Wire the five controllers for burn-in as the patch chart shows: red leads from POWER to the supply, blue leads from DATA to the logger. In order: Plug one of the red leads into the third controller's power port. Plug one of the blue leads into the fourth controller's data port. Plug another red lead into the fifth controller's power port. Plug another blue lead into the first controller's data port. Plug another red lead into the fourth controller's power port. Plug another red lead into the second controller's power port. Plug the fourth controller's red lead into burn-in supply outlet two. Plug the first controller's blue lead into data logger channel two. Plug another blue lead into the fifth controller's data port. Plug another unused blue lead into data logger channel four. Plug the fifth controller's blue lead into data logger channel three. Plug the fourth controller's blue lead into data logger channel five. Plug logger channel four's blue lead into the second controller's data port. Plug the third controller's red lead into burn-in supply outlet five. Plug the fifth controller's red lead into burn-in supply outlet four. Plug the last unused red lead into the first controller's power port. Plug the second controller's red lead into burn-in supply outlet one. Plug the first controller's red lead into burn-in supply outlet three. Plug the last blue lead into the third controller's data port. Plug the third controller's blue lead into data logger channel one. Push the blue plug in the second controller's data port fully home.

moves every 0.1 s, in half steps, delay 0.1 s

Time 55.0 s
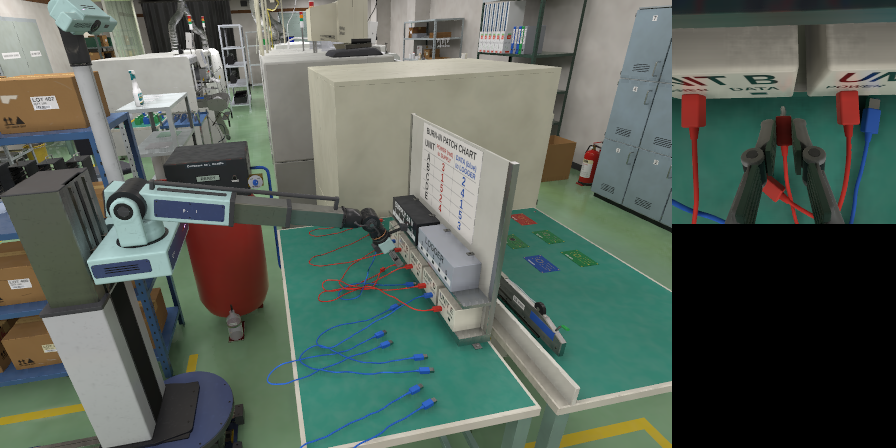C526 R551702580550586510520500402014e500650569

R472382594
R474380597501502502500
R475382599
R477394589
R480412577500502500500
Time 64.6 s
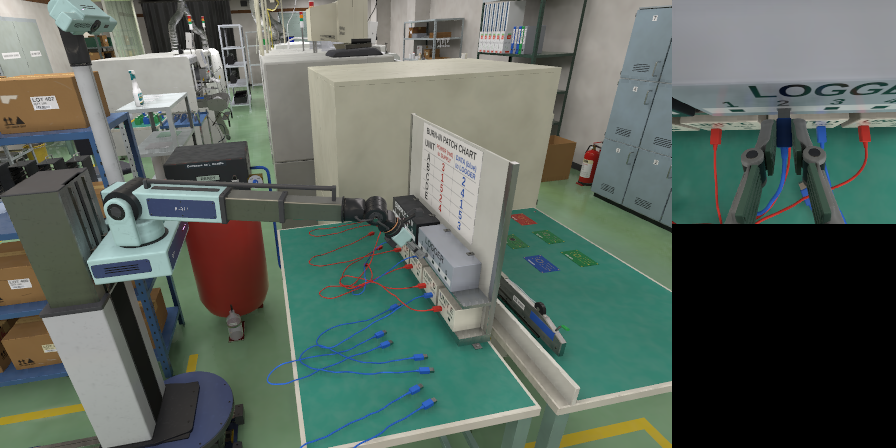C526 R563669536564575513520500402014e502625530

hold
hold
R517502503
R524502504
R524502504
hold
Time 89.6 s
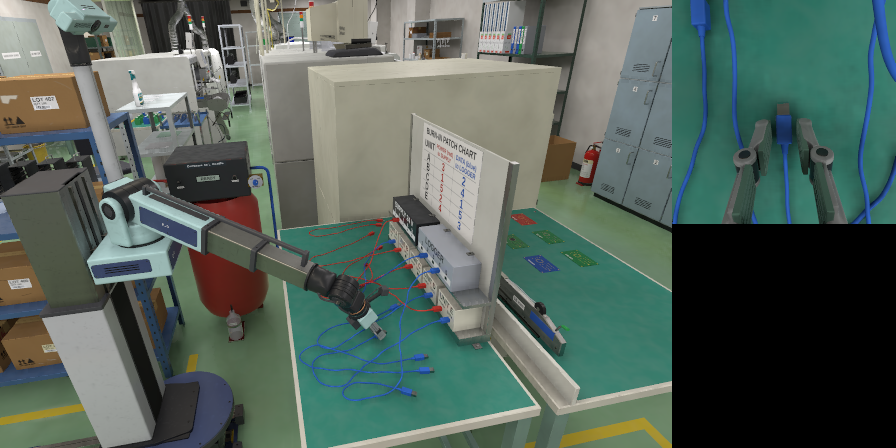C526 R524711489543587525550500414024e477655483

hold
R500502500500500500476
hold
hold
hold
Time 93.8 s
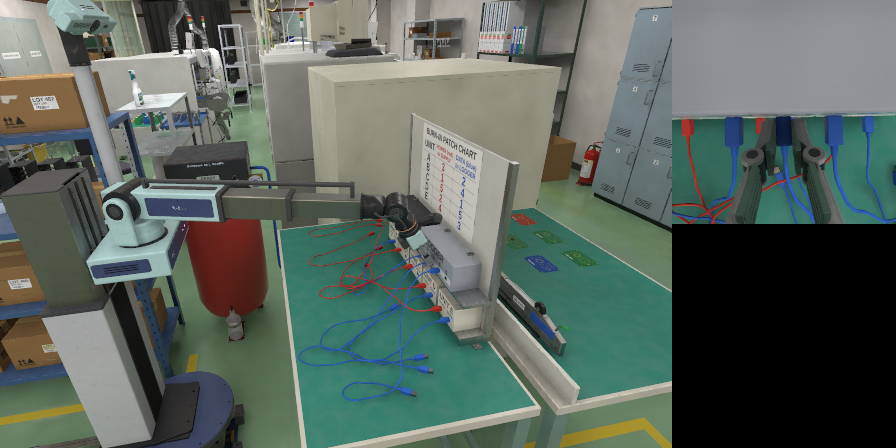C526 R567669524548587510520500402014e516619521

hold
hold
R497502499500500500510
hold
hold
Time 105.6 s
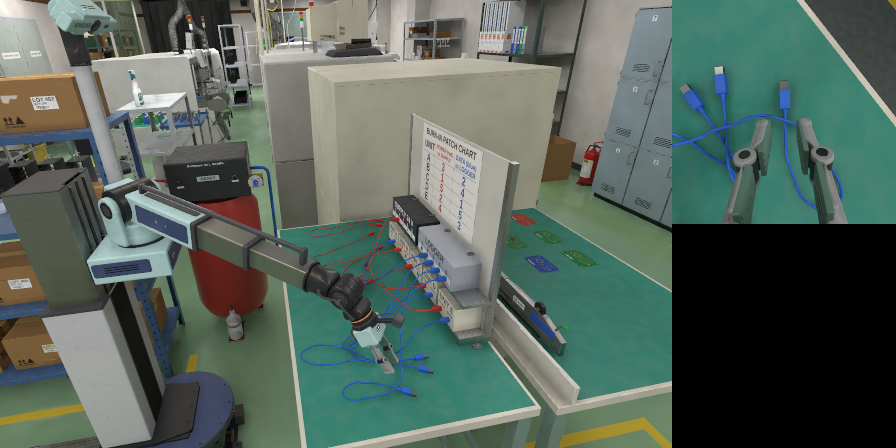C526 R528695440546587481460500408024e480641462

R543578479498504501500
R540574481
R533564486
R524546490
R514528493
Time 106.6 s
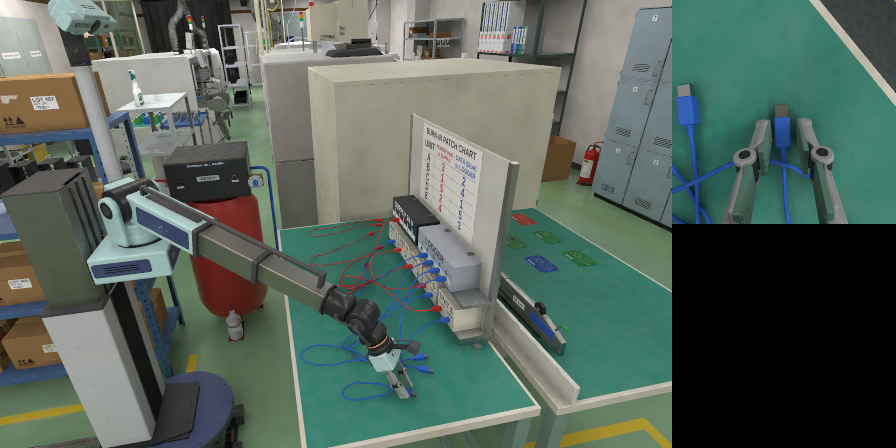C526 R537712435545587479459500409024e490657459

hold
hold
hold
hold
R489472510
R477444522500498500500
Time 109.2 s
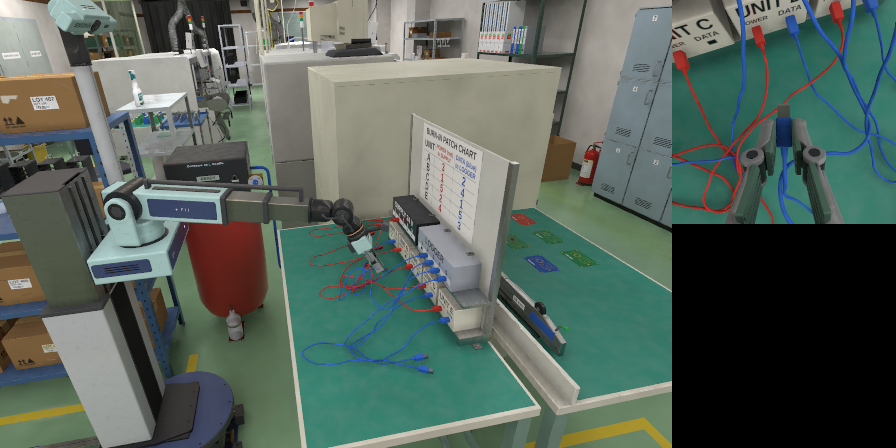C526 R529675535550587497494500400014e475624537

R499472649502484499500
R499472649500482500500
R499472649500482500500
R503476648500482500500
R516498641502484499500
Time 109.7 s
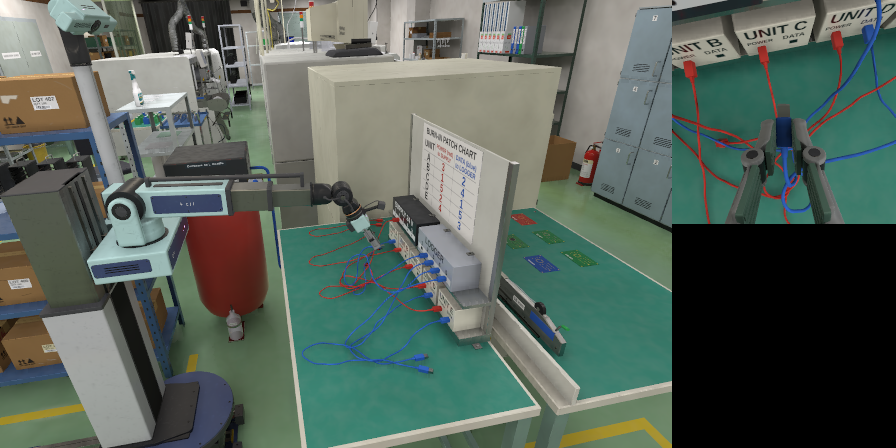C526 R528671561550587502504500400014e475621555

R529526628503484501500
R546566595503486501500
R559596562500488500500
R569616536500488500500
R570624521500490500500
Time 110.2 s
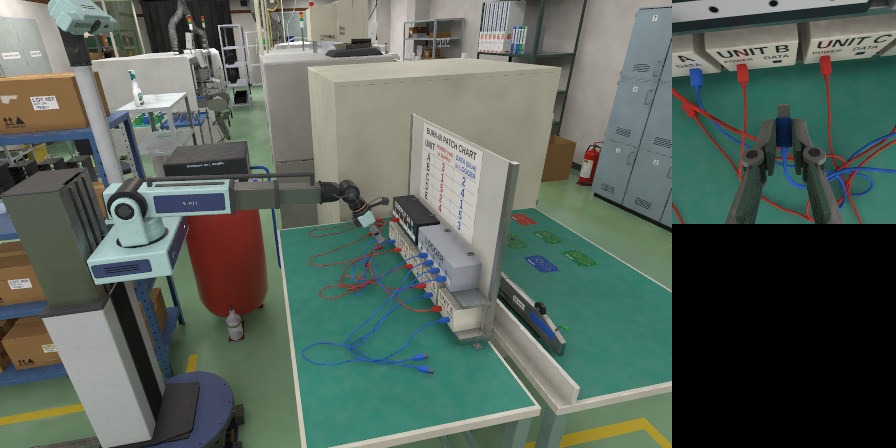C526 R537682582549587507515500401014e484630572

R565614515500492500500
R554598511502494499500
R537566507
hold
hold
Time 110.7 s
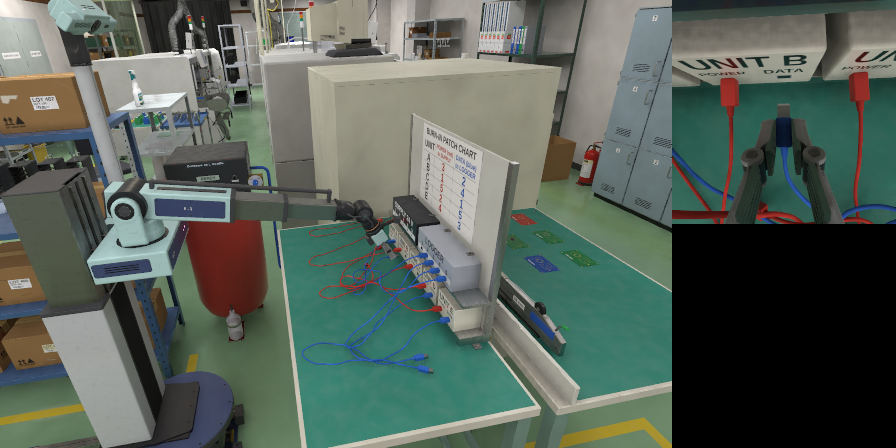C526 R546699584549587510519501402014e494644574

hold
hold
hold
hold
R514498502498498501500
R528498502499496503500
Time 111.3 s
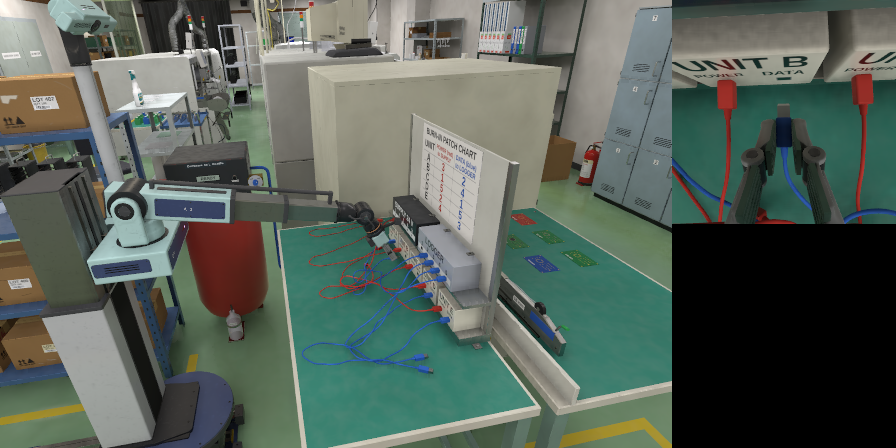C526 R547699584549587510519501402014e495646573

R538498504
R540498505
R540498505
R538498506
R534500506
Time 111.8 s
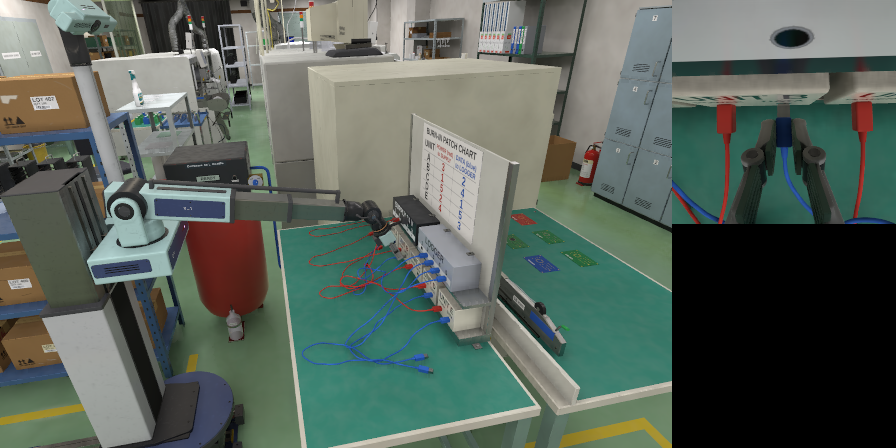C526 R553699585548587511520501402014e501645574

R529500506
R522500505499500498500
hold
R510502502
R503502501
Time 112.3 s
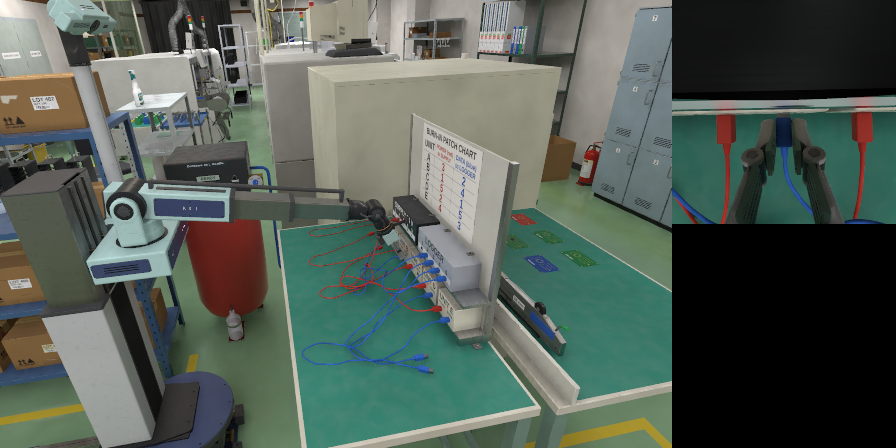C526 R555699585546588510520501402014e505645575

R500502500
hold
hold
R503500501499500498510
hold
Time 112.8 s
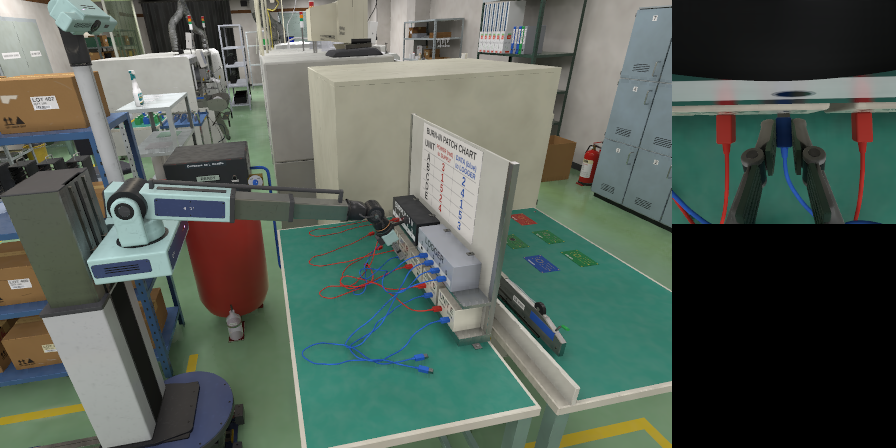C526 R555699585547587510521500402014e504645575

hold
hold
R490484498500498500500
R473458495500494500500
R459434493497484504476
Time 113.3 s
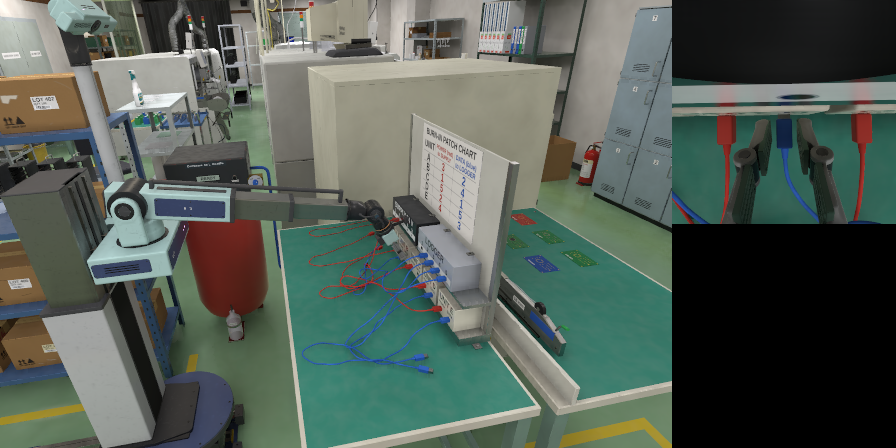C526 R555698585548587510521500402024e504645575

R449426491494472505500
R450430493490460507500
R455438495488452508500
R456444497488450508500
R458444496487448511500
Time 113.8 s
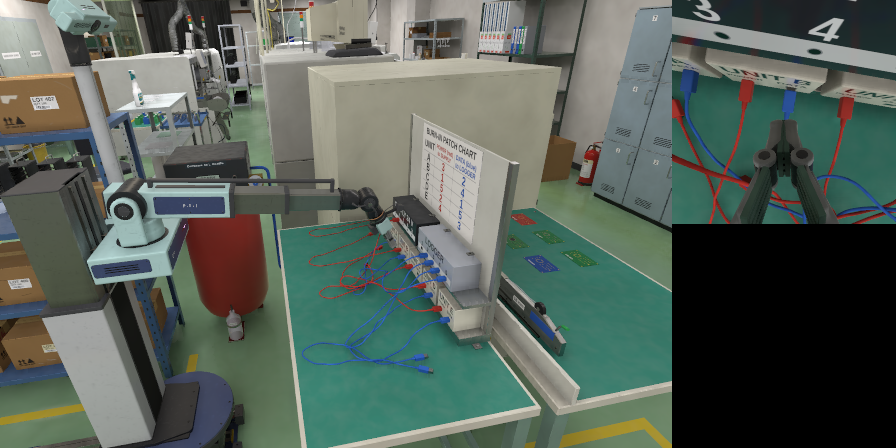C526 R546685584542589515541496409000e498633571

R458446496487450511500
R457446494487448511500
R457446494488450508500
R457446494488448508500
R456450497488450508500
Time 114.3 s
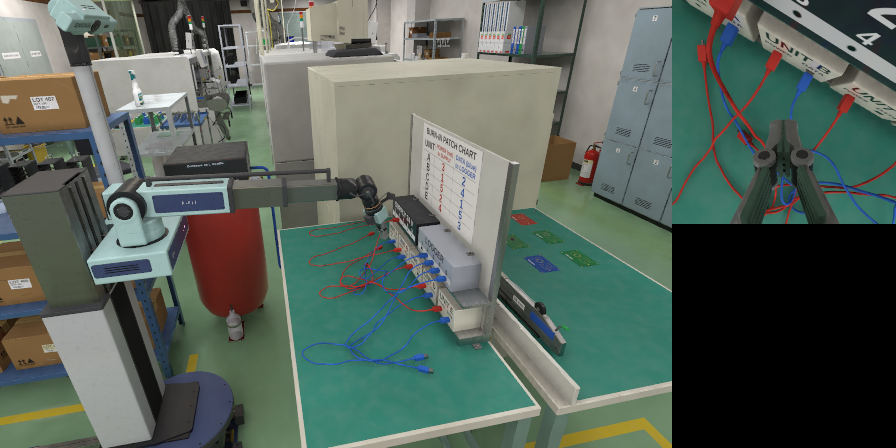C526 R537674583529593520572492431000e496620567

R453458499487448511500
R450472502487450511500
R447492506487450511500
R447514510486450509500
R448528512486448509500
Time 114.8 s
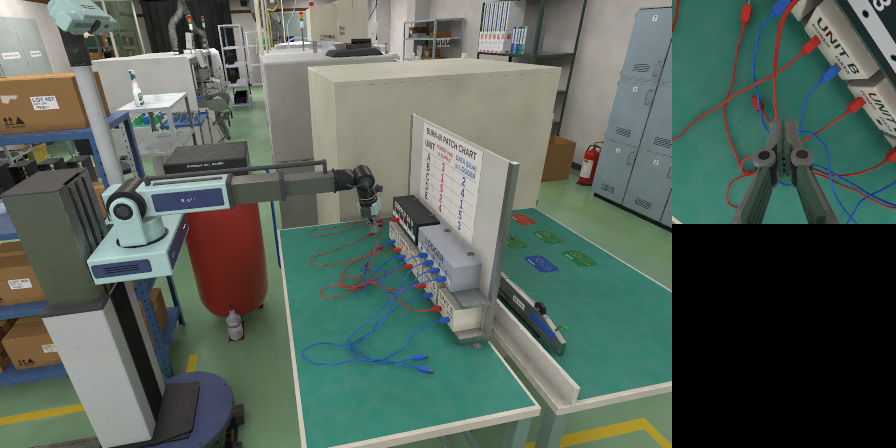C526 R529669583518596520590493457000e494614567

R451540513486448509500
R453546514487448511500
R463552516487450511500
R477558516489450510500
R494566514488452508500
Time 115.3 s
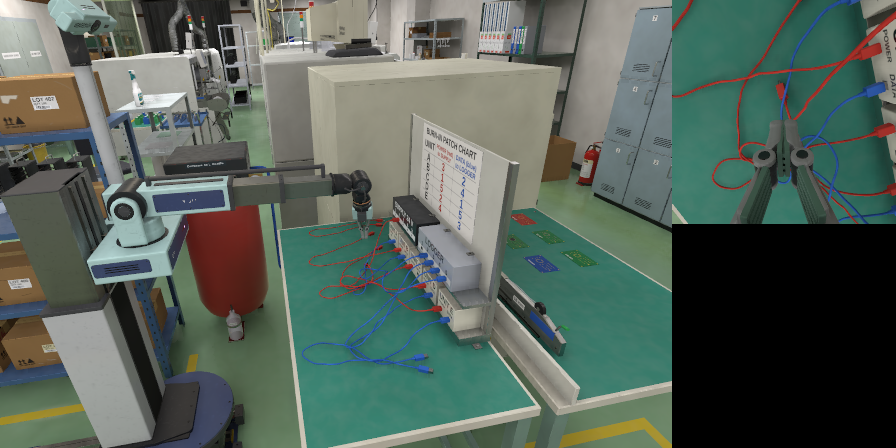C526 R519678586505599515600496493000e492621572

R512574512488456508500
R520564508492466506500
R516542506
hold
R503506501
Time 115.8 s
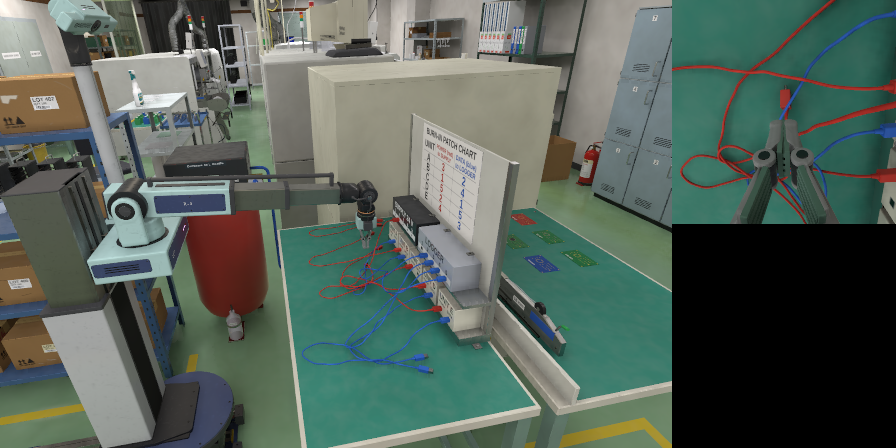C526 R521688587498599510599500514000e498629576

hold
hold
hold
R495524513493502499500
R491548527486504498500
R486572536482504495500
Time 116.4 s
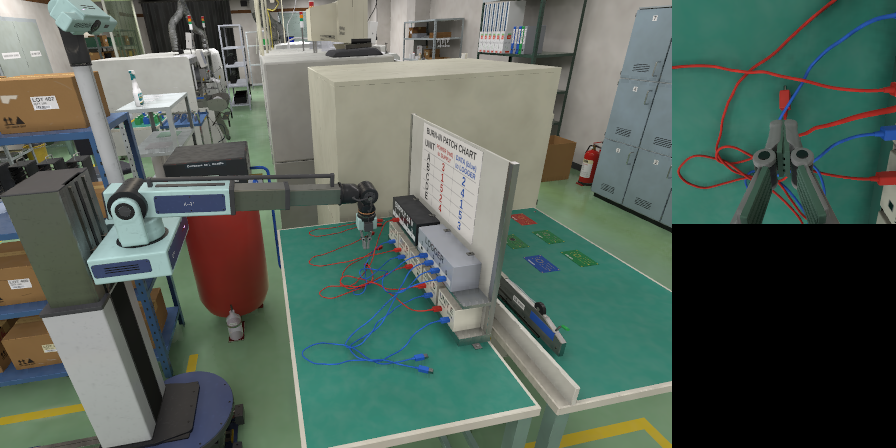C526 R521689587498600510599500515000e498630577

R487582533483504497500
R490582520488504497500
R495576512493502499526
R498554505
hold
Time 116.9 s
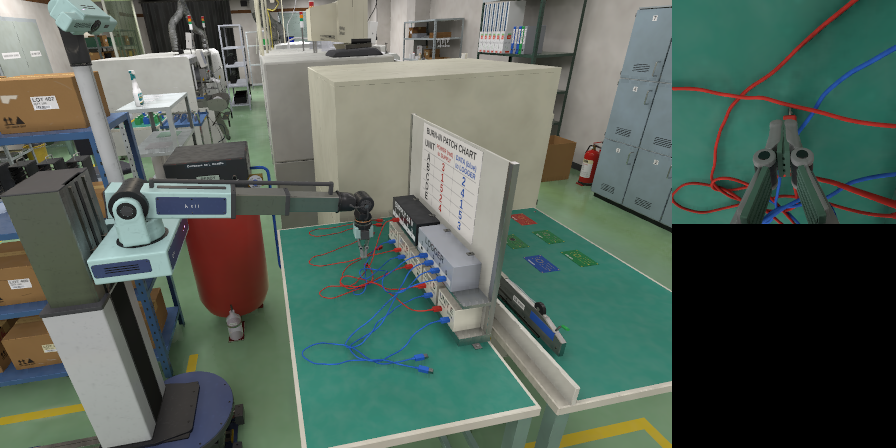C526 R519705593500600500599500512000e495645587

hold
hold
hold
R501500497
R510504484
R518508473
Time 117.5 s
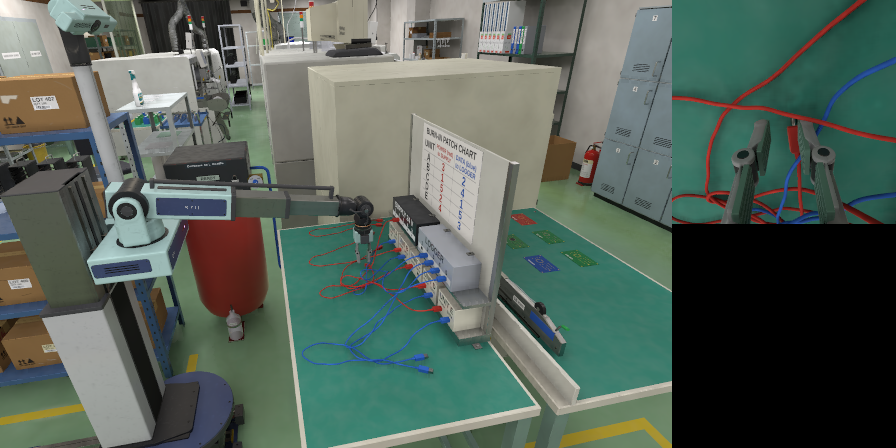C526 R519707593500600500599500512026e496646586

R518510473
hold
hold
hold
R499500498
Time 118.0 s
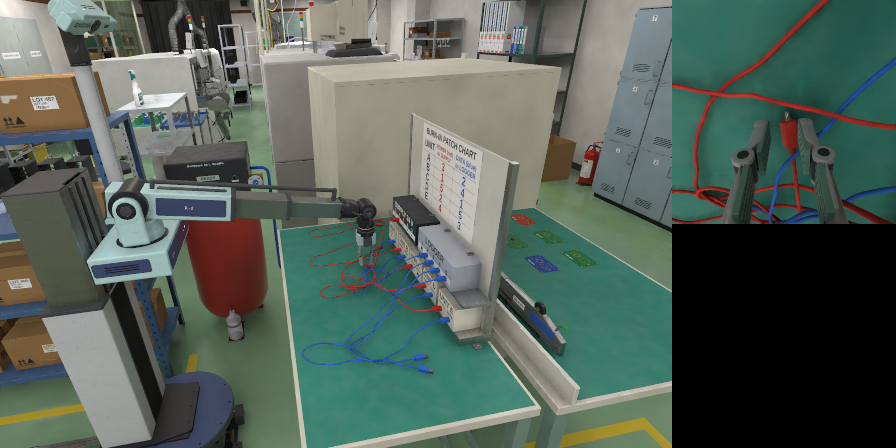C526 R522708589500600500599500512026e498647584

hold
hold
hold
hold
R505500496511498508500
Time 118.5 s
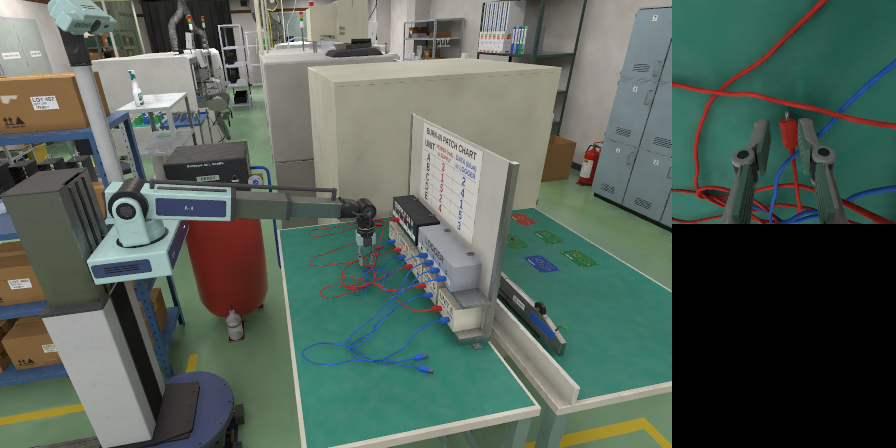C526 R522708589500600500599500512026e498647583

R509500491521496516500
R514504487531494523500
R514506487535494525500
R510508488536494527500
R507510492535494525500
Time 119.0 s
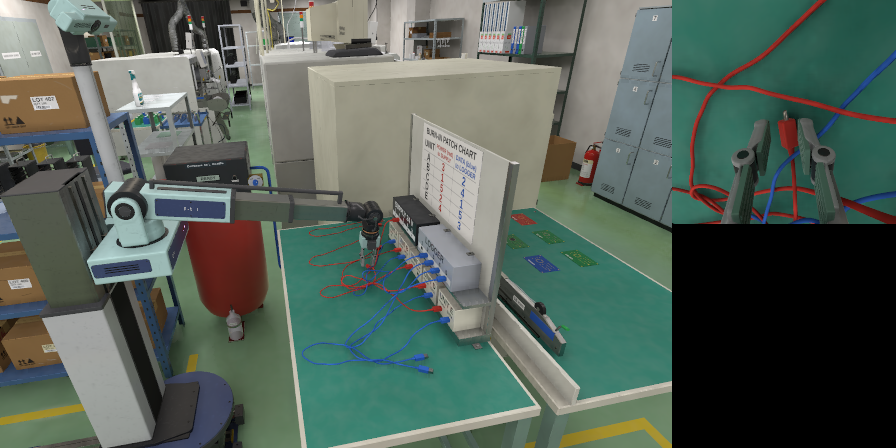C526 R523709588489598515598509516026e507649574

R504508494525496519500
hold
R499502498507498505500
R500500500503498501474
hold
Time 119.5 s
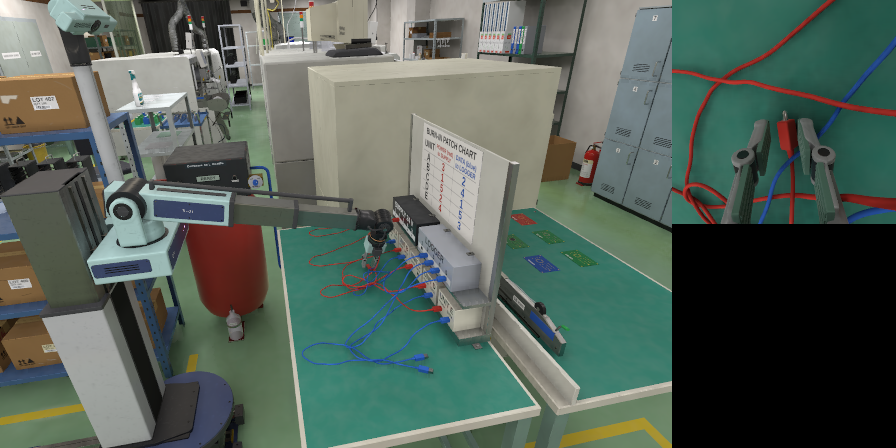C526 R524710587479594527597516520026e512652568

R500500500500500500500
hold
hold
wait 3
R500502500500500500510
R500502500500500500507
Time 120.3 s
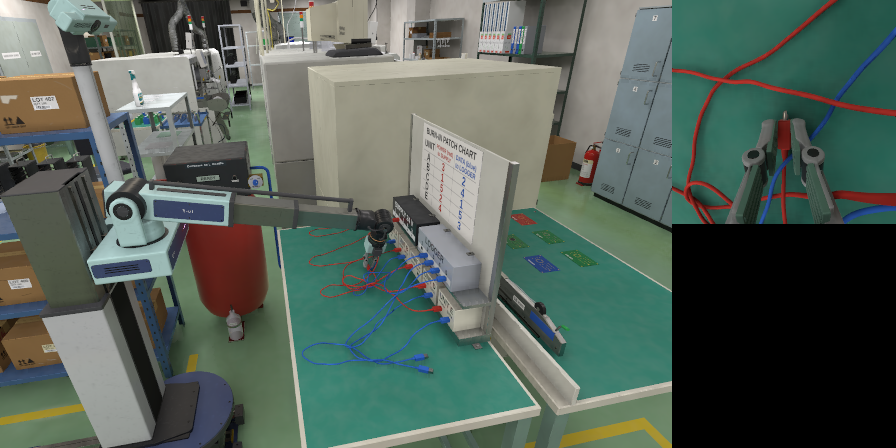C526 R524710587479594527597516520012e512651568

hold
hold
hold
hold
R500500500503502496500
R499502498510504488500
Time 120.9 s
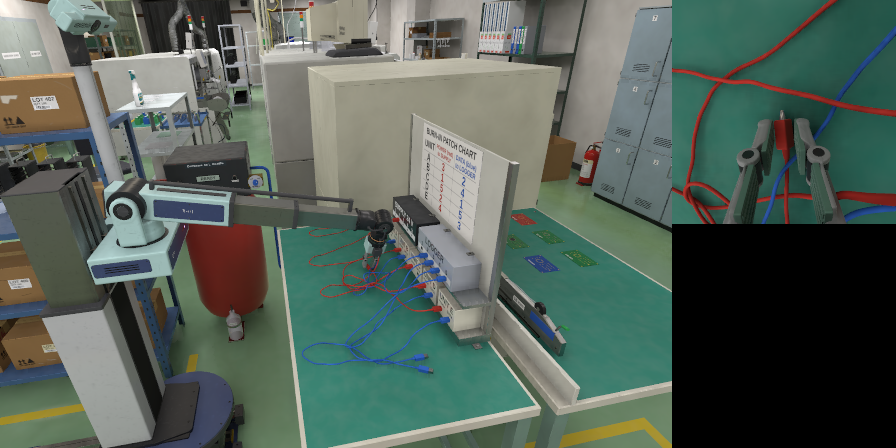C526 R524710587479594527597516520019e512652568

R497502495515506481500
R497502490519506475500
R499502489517504476500
hold
hold
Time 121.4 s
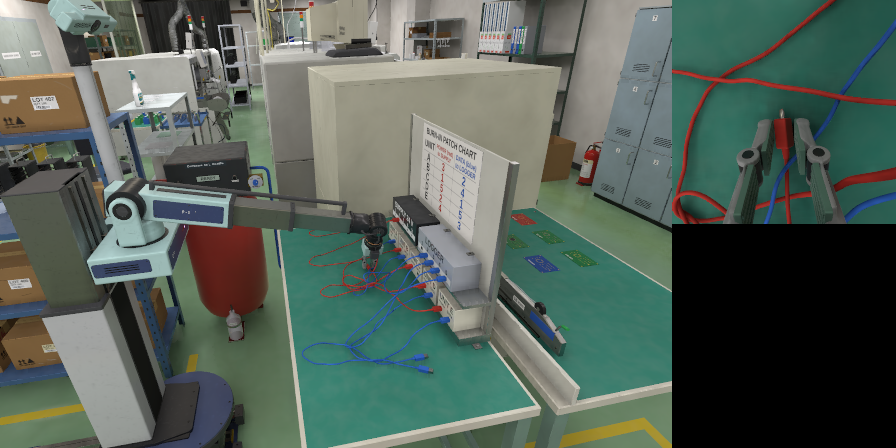C526 R524710586490593536598504518020e505652562

hold
R500500500502502499480
hold
hold
hold
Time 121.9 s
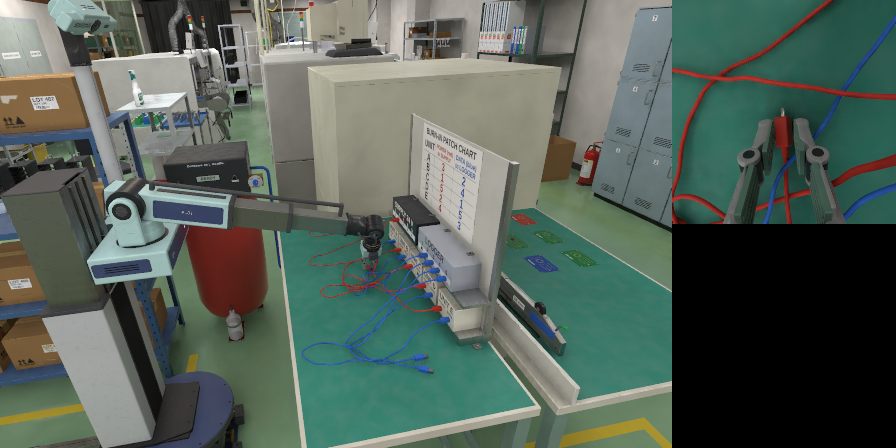C526 R524710585493592539598500518014e503653561

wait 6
R498502501
hold
hold
R497472490500502500500
R496440482500508500500
R487416478501520497500
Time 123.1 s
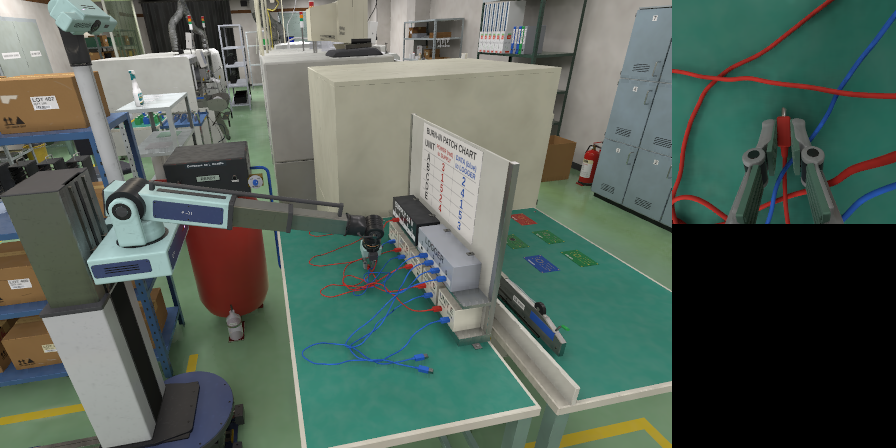C526 R524710585494592539599499517012e503652560

R477412480503534496500
R468422484505544496500
R466428490506550495500
R469436491506552495500
R476440492508552494500
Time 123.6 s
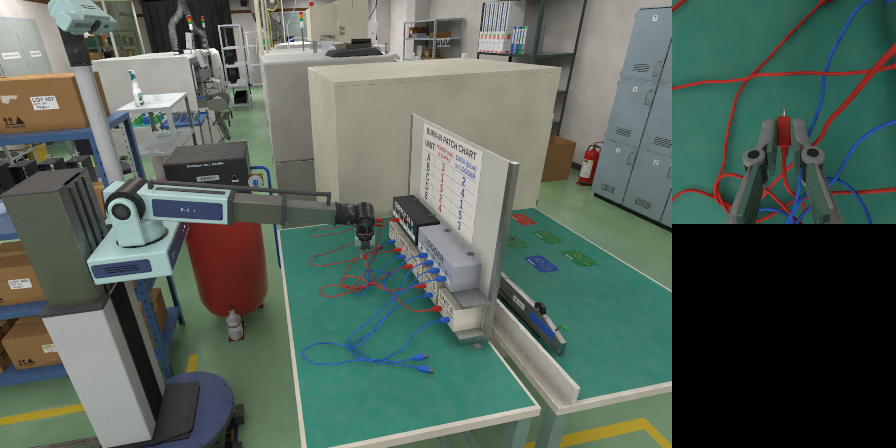C526 R520694582504591541600497496012e493639556

R486442489508552494500
R495444489506550495500
R507446488506550495500
R517448485506552495500
R528450484506552495500
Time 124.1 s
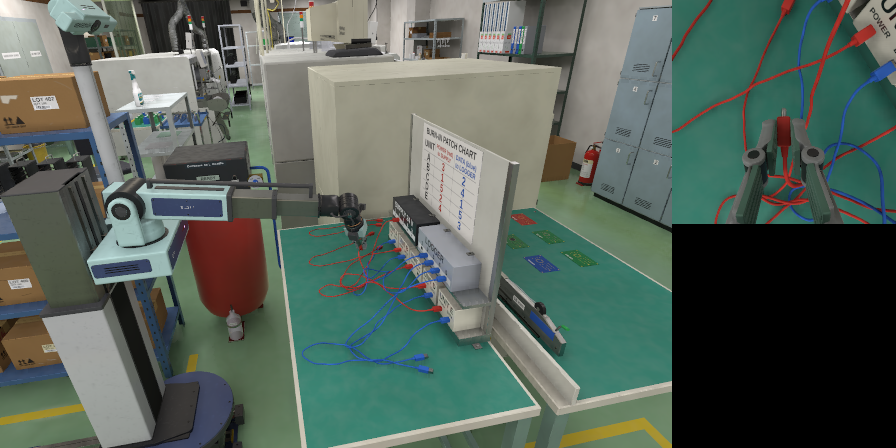C526 R517683580521589541593495463012e480630555

R536452482506552495500
R542454482506552495500
R548458481506552495500
R553466481506552495500
R560470482506552495500
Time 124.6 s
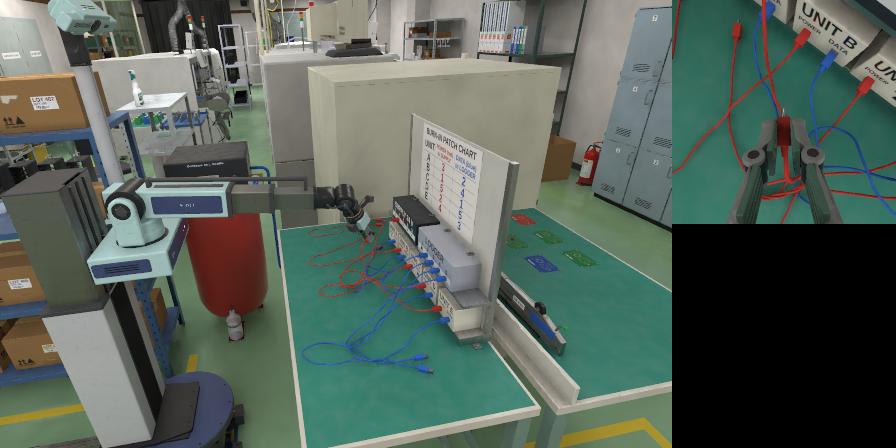C526 R525673576539586533572494431012e478623555

R567478483506552495500
R574484484505552493500
R581494483505552493500
R585500483505550493500
R585504483506548495500
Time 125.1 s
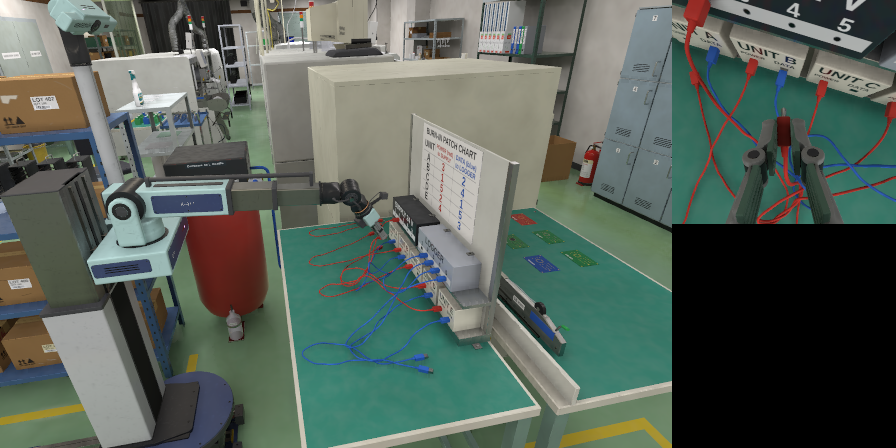C526 R536670573550584522547495412012e483621558

R578504486506544495500
R557502490505532496500
hold
hold
hold
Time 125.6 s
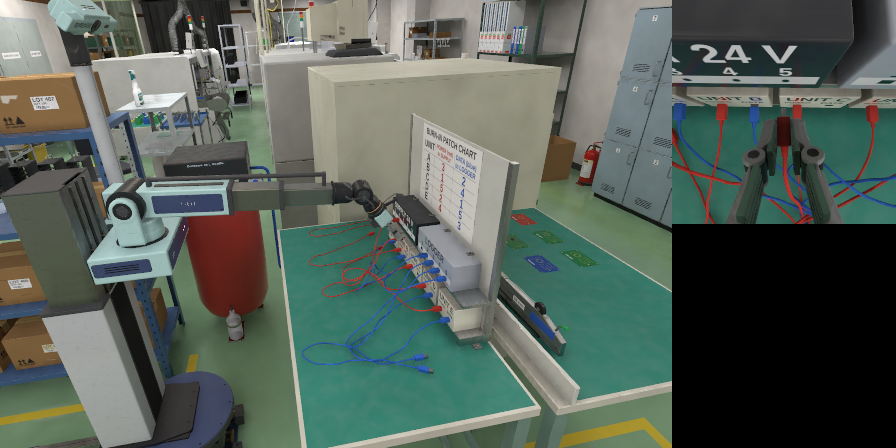C526 R550671571557581511522498402012e493623561

hold
hold
R512496503
R525492506499502498500
R535490507
R537494508
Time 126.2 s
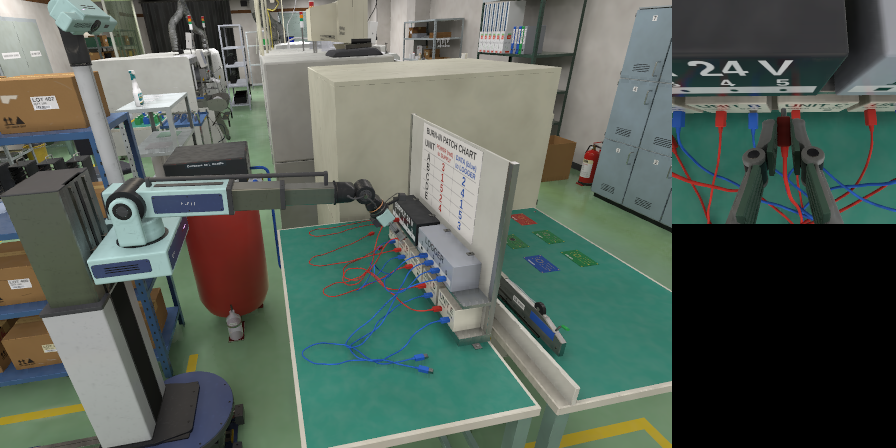C526 R553670571558581510521497402012e495623562

R535496507
R532498507
R528500507
R529502506
hold
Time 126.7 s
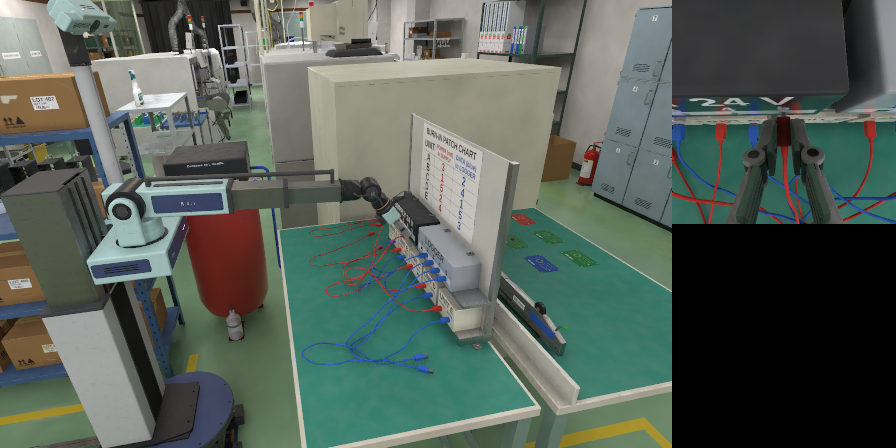C526 R557669572557582509520497402012e500622563

hold
R505502502
R497502499
R496502500
R496502500499498498500
